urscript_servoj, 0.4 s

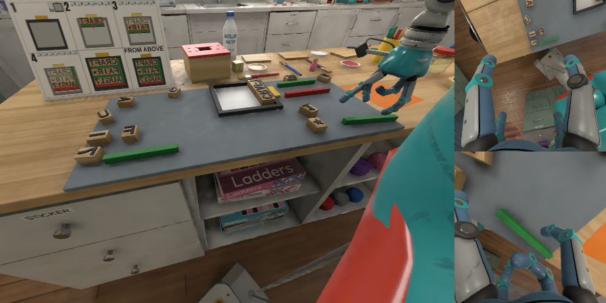R joints 65 120 -118 115 -85 36 -55, 172 -599 60, 0 1 -100, -57 -82 -1, 68, tips 0 -98 105, 30 0 124, 0 -17 79, -33 0 124. L joints 131 24 -88 34 -55 115 -47, 487 63 540, -1 0 -100, 0 -100 0, 126, tips 0 73 123, 73 0 123, 0 -73 123, -73 0 123. Torso joints 440. Base. Head -42 45. Camera 137 -54 275, 53 -47 -71, -67 -74 0
servoj([1.1302, 2.0921, -2.0647, 2.0117, -1.4868, 0.6219, -0.9610]) # right
rq_move(118) # right
set_thumb([0.000, -0.098, 0.105]) # right
set_index([0.030, 0.000, 0.124]) # right
set_middle([0.000, -0.017, 0.079]) # right
set_ring([-0.033, 0.000, 0.124]) # right
servoj([2.2797, 0.4143, -1.5358, 0.5966, -0.9605, 1.9990, -0.8230]) # left
rq_move(0) # left
set_thumb([0.000, 0.073, 0.123]) # left
set_index([0.073, 0.000, 0.123]) # left
set_middle([0.000, -0.073, 0.123]) # left
set_ring([-0.073, 0.000, 0.123]) # left
set_torso([0.440])
set_base([0.000, 0.000, 0.0000])
set_head([-0.7318, 0.7843])

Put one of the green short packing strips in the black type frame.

servoj([1.1026, 2.0618, -2.0926, 2.0071, -1.5147, 0.5630, -0.9338]) # right
set_index([0.031, 0.000, 0.124]) # right
servoj([2.2796, 0.4127, -1.5361, 0.5940, -0.9609, 1.9996, -0.8242]) # left
set_base([0.000, 0.000, 0.0002])
